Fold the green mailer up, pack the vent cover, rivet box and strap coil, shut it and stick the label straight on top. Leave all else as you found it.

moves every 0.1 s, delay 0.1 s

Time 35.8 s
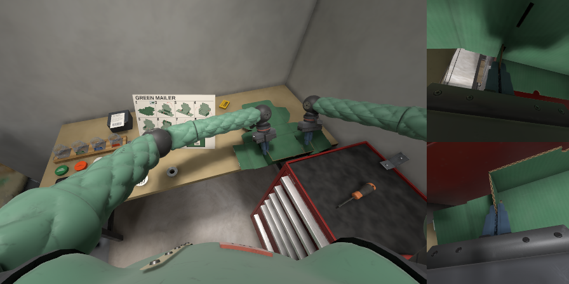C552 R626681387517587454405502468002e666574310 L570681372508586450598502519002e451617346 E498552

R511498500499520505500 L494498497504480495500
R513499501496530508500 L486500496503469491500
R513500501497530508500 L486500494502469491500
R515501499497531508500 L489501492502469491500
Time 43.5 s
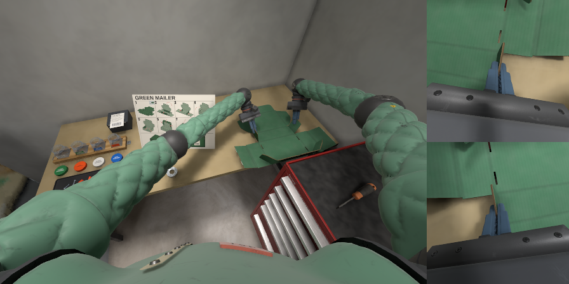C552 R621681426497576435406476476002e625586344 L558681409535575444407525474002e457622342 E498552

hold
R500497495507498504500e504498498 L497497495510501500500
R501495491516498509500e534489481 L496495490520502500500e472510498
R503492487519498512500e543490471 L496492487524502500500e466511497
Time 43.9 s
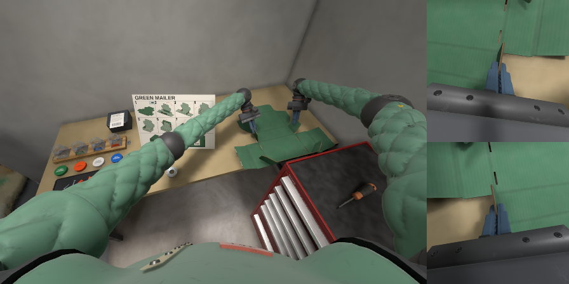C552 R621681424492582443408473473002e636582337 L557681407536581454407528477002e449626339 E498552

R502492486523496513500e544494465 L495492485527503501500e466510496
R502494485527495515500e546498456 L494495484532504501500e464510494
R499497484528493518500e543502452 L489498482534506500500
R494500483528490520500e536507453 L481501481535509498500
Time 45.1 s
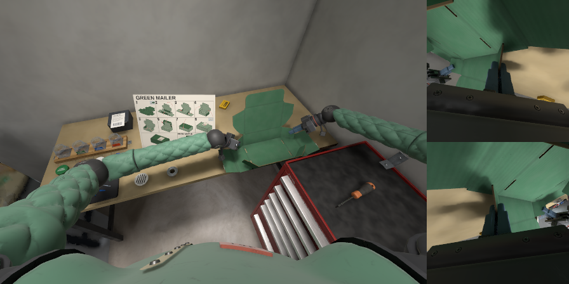C552 R606683411426567502479480404002e669592296 L528683390563567539434520572003e376633320 E498552

R466505495520470506500 L458505494520530505500e458443520
R468503495518472503500 L462503494518528507500e470442524
R466502493521473502500 L462502494519526510500e475450518
R464501489526477502500 L462501491523522512500e477465506
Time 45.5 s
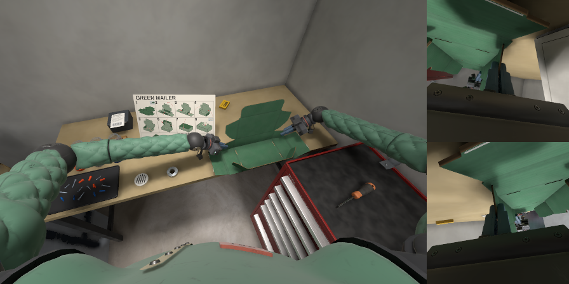C552 R593684409422561489521508403002e663599301 L512684387574561529469492595002e360612324 E498552

R462501485530481502500 L462501487527519515500e477478495
R463500484532484502500 L464501484529516516500e478490486
R466500484535486501500 L467501485531513517500e480502479
R474501485535489502500 L476502487531510518500e487516475
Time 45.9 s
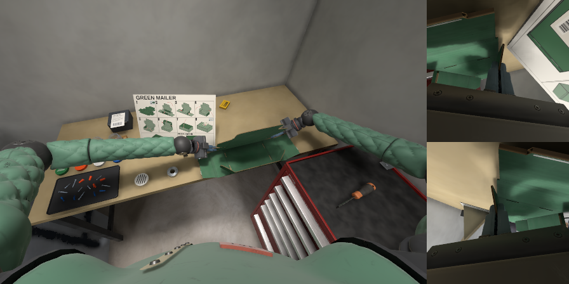C552 R578684404422562498542550424002e666602295 L497684382570561537498450586002e349608316 E498552

R481501486536491502500 L483502488532508518500e493525472
R484502486536492501500 L486503489532507518500e497526473
R485501490525495500500 L487502491522504513500
R491499498497500500500 L491500499497499500500
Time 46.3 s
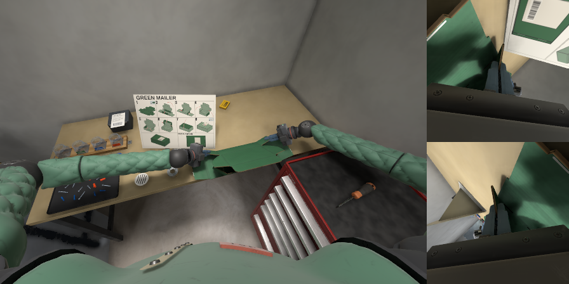C552 R571685399420557518547579460002e669606285 L491684378561556555520421558002e344617305 E498552

R495499506475504499500e487497530 L493500506477495489500
R497499509465507498500e484494538 L495500510469492485500
R498498507463508497500e482496538 L496500508467491484500
R499499505464510496500e483498532 L497500506467489485500
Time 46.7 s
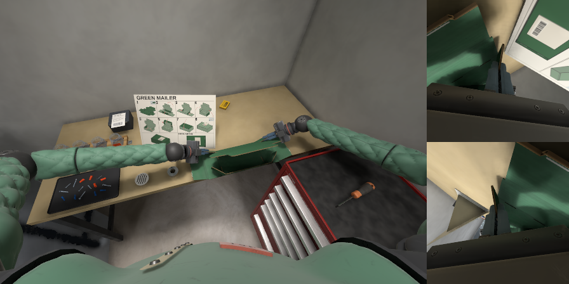C552 R570684403422563499543552426002e665603297 L490684381569562538500448585002e343604314 E498552

R499500504465512496500e483498529 L497501504468487487500
R499500502467514495500 L498501503468486488500
R499500501472513495500 L499501502473487491500
R499500500483508496500 L499501501483491496500
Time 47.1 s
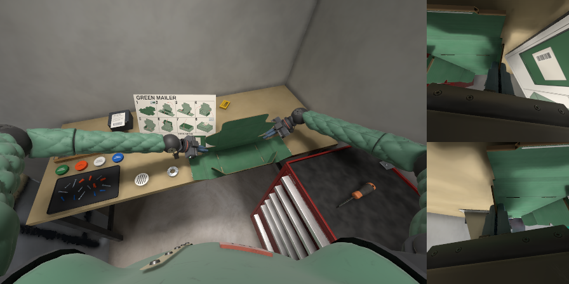C552 R570684404424563482527505404002e660601306 L489684382575562523475495597002e346588325 E498552

L500501499494497500500
hold
R500501497500500500500 L500501498
R499501497499501500500 L500501497499498501500
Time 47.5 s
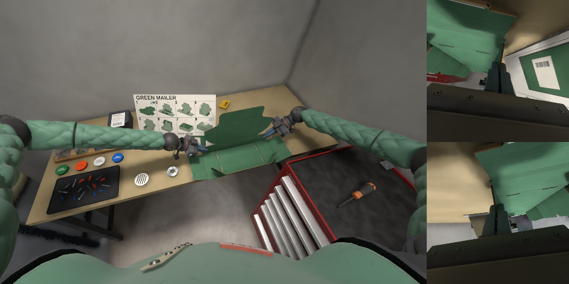C552 R570684404424563482526504403002e660601306 L489684382575562522474496597002e346587326 E498552

R500500496497506499500 L501501496497494500500e500519491
R500500494496510499500 L501501495495489500500e498531482
R500500494495512499500 L502501494495487499500e499533481
R500500493495513498500 L502501494494486499500e501530483
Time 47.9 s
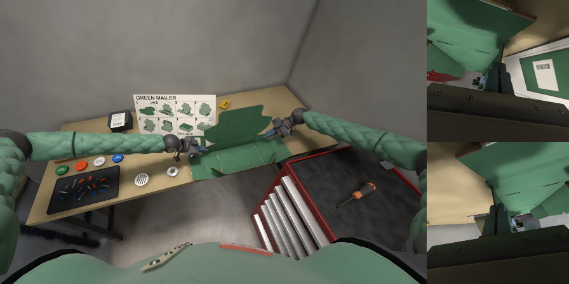C552 R570684403423563489513498401002e662600303 L489684381572563529462501592002e344599317 E498552

R499500493494516497500 L504500494493484499500e504533482
R499499492493520497500 L505500493491481499500e507538479
R498499491492523496500 L506499493491478500500e512544477
R497498490493525495500 L507499493491474501500e518547478
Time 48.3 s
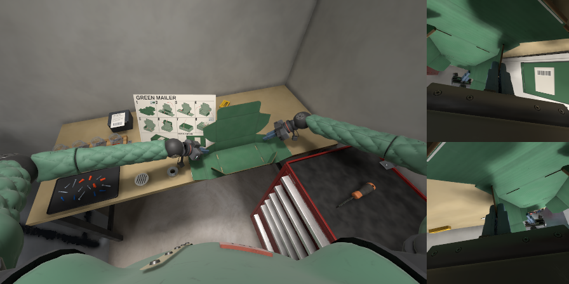C552 R569683401426567504484489402002e668595297 L490683379563566541438511578002e345615306 E498552

R496498490494525494500 L508498495492473501500
R495498491495524494500 L508498496492475502500
R495498492496522494500e504481505 L508498497493478502500
R494499493497519495500 L507499498494480502500
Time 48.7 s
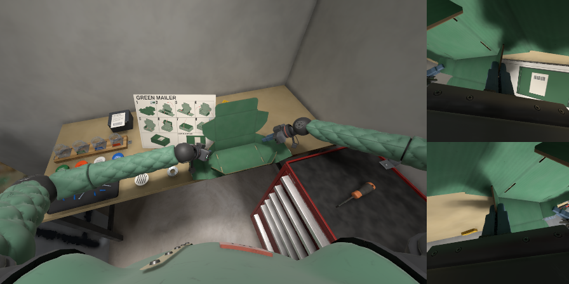C552 R567682398439574527446485417002e673586295 L493682378540574554412515545002e354632300 E498552

R494499493498518495500 L507499498495482503500
R494499493498517495500e499505498 L507499498496483503500e528519507
R493499493499517495500e498516494 L508500497497482503500e531520508
R493500492501518495500 L508500497498481504500
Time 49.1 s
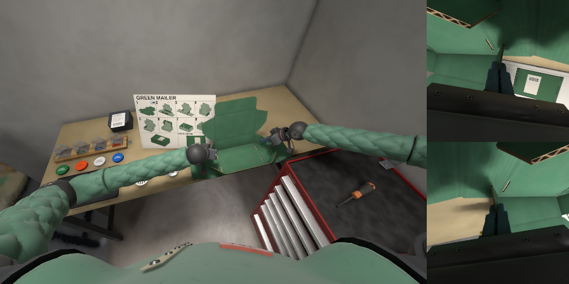C552 R565681396453578541425489435002e674585293 L496681377520578559402511519002e365640301 E498552

R492500492501519495500 L509500497498481504500
R491500492501521495500 L509500498498479505500
R489501492502524494500 L511501499498475505500e551521509
R487501493503527494500 L512501501499472506500e558521511
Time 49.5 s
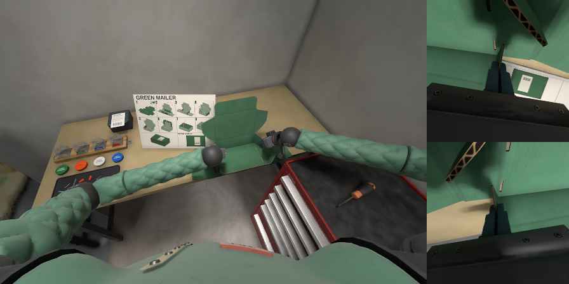C552 R562681393473579555409497460002e671596290 L500681377497579561401504490002e383650303 E498552

R487501495503527494500 L511501502499472506500e559519510
R493501498501513497500 L505501501500486503500
R501501500499491502500 L496501498501508498500
R508501501498476505500 L489501497501523494500
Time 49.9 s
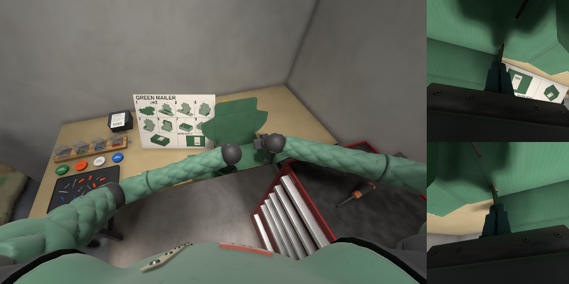C552 R559681393485578560403500475002e667603290 L502681377483578560404499473002e392654304 E498552

R509502501498473505500 L487502497502527494500e448479494
R508502502499476505500 L488502498502525494500e453477496
R508502503499477505500 L489502499501523495500e458478496
R507502503499479504500 L491502500501519496500e466480497
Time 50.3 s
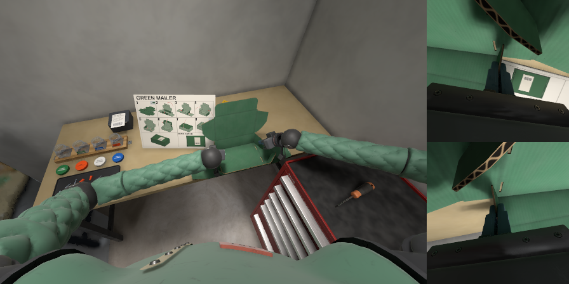C552 R564682395457576548420492441002e674590291 L498682377513576563401507511002e371645303 E498552

R505502503500483503500 L493502500502517496500
R504502502502486503500 L494502500503515497500
R504503501502486503500 L494502499504514498500
R503503501504486503500 L495503499505514498500
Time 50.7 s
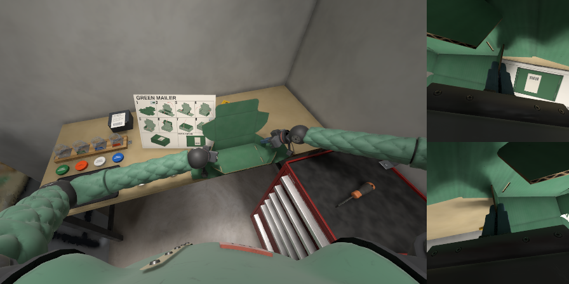C552 R567683396441572537439490421002e674582294 L495683377532572562408509537002e360637300 E498552

R503504500508489503500 L496503498508512500500
R503505498511489504500e499523487 L497504497511511501500
R502504498510491503500e498526486 L499504496510509501524
R500502498505496502500e497516495 L499501497505505500500
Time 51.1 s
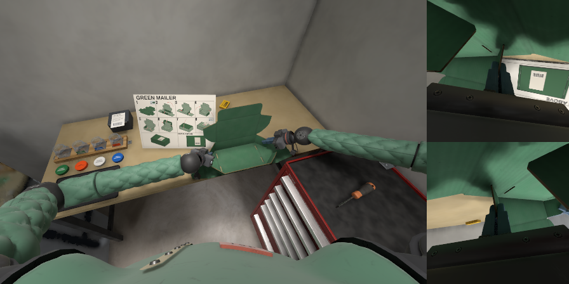C552 R568684396433564537451500413002e675588289 L494684376539564567414500550002e354635296 E498552

R499501499
L499500499
hold
hold
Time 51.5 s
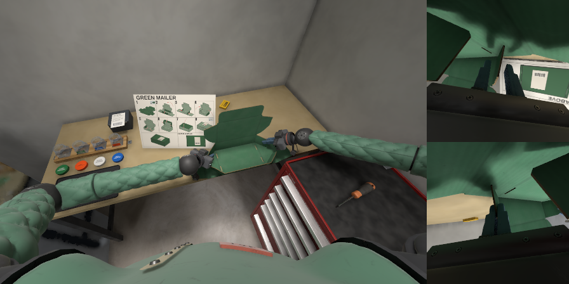C552 R568684396432563537452500412002e675588289 L494684376540563566414501551026e354635296 E498552

L496493493500500500518
L488480480e486489495
L484473474498504504540e481483497
L489475479492511511540e489477514
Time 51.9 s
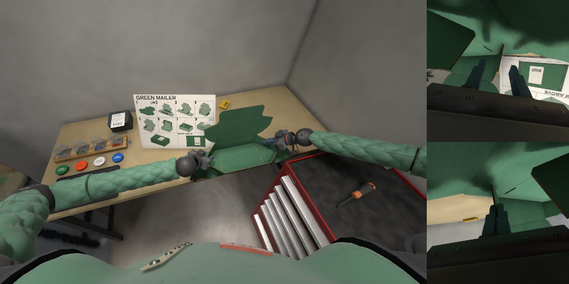C552 R568684396432563538452500412002e675588289 L489676368540567563417498555076e348631294 E498552

L497479486487517517531e498469537
L502480489485519519500e506462550
L506484488485520520500
L511488487484520520500
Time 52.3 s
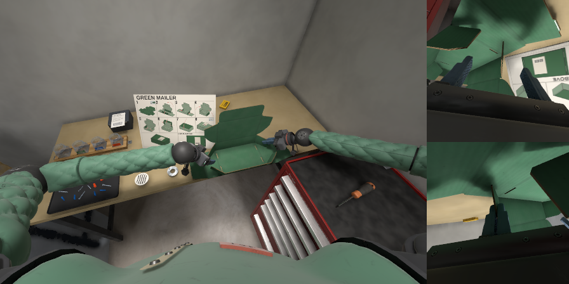C552 R568684396432563537452500412002e675589288 L490670364534585540434492574096e350617311 E498552

L515493487484519520500
L517497488484520520500
L518501488485520520500
L518502489485519520500
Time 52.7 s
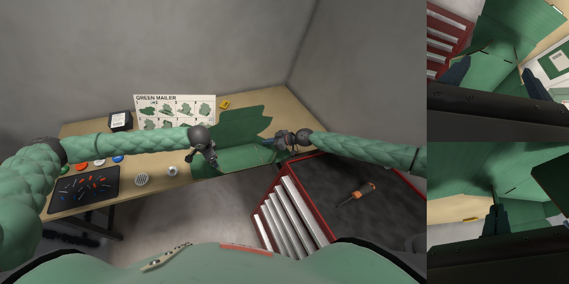C552 R568684396432563537452500412002e675589288 L497669359514598512460494592096e365609331 E498552

L514500491488515516500
L506499495493508508500
hold
L498499499
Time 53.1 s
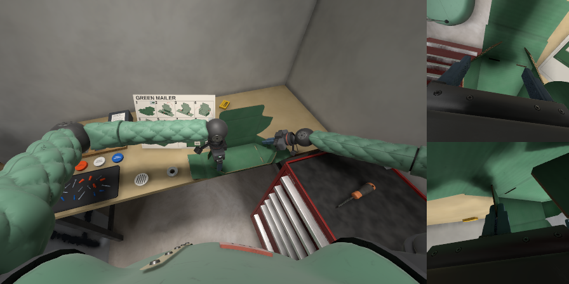C552 R567684396431562537452499412002e674588288 L500670356500600500474500597096e375606339 E498552

hold
hold
hold
L500500500
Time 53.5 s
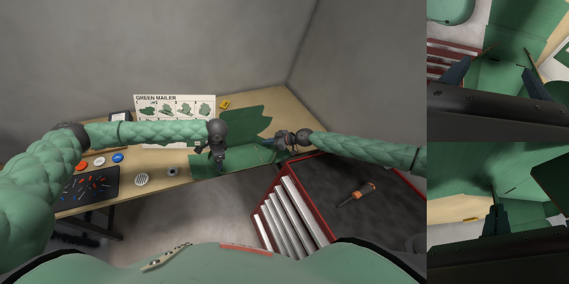C552 R568684396431563537452499412002e675588288 L501670357500600500474500597096e376606339 E498552

hold
hold
L499499499
hold
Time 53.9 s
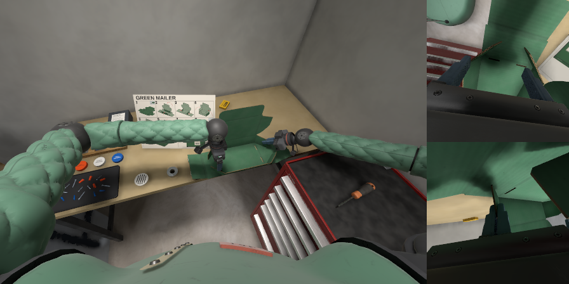C552 R568684396432563537452500412002e675588288 L501670357500600500474500597096e376607339 E498552

hold
L497502502
L495506504500501500500
L496511503
L498512502
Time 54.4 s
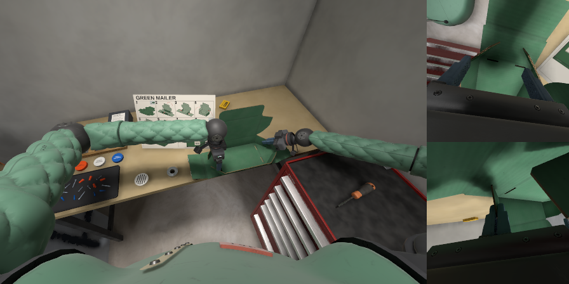C552 R568684396431563537452500412002e675588288 L500672358500600499475501597096e375607338 E498552

L497509505
L496504511e502497503
L496502513
L496502513
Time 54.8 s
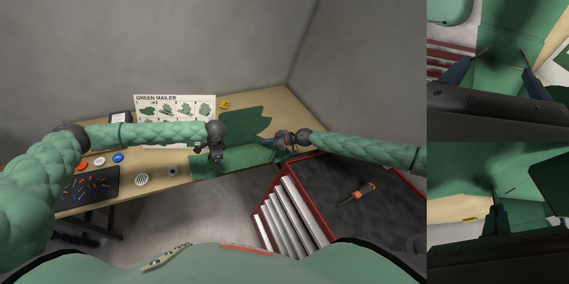C552 R568684396432563537452501412002e675588289 L499675362500600499475501597096e375607339 E498552

L497502510
L498502506
L498503503
R499501499499501500524 L499506501
